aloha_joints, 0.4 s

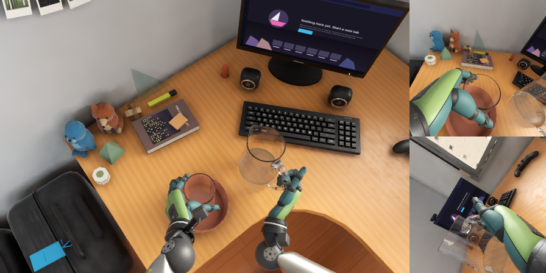R joints 1 -4 -52 82 82 78 12, 476 11 150, 97 21 15, 21 -98 -2, 0, tips 64 96 80, 22 53 79, 5 50 77, -12 49 76, -30 58 84. L joints -6 57 -31 125 -2 -42 121, 452 218 120, 39 -63 -67, -82 -57 5, 96, tips 15 13 123, 21 -106 124, 4 -106 126, -13 -107 122, -29 -105 102. Camera 177 246 981, 45 -7 -89, -17 -99 -1
[-0.107, 0.993, -0.543, 2.176, -0.042, -0.731, 2.103, 1.00, 0.015, 0.013, 0.123, 0.021, -0.106, 0.124, 0.004, -0.106, 0.126, -0.013, -0.107, 0.122, -0.029, -0.105, 0.102, 0.020, -0.061, -0.915, 1.436, 1.424, 1.366, 0.206, 0.00, 0.064, 0.096, 0.080, 0.022, 0.053, 0.079, 0.005, 0.050, 0.077, -0.012, 0.049, 0.076, -0.030, 0.058, 0.084]

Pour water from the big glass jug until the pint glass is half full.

[-0.116, 1.005, -0.534, 2.185, -0.040, -0.730, 2.109, 1.00, 0.015, 0.013, 0.123, 0.021, -0.106, 0.124, 0.004, -0.106, 0.126, -0.012, -0.107, 0.122, -0.029, -0.105, 0.102, 0.018, -0.060, -0.916, 1.439, 1.423, 1.366, 0.205, 0.00, 0.057, 0.099, 0.078, 0.022, 0.052, 0.076, 0.005, 0.050, 0.073, -0.012, 0.049, 0.074, -0.030, 0.054, 0.081]
